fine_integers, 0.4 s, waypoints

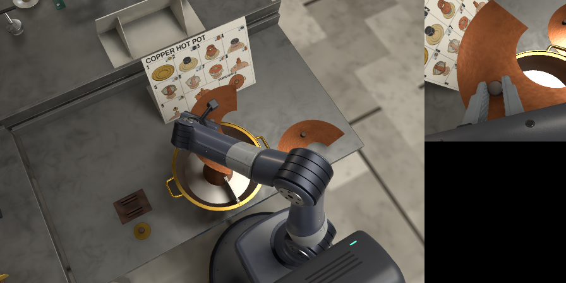R 500 101 1090, 37 -45 -81, -77 -64 0, 21. Base. Camera 56 339 2195, 32 -19 -93, -45 -89 3
49994,10103,108962,24982,-11764,8067,2096,0,0,0

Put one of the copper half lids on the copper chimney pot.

44078,22943,105608,27069,-8290,8725,30,2,18,0
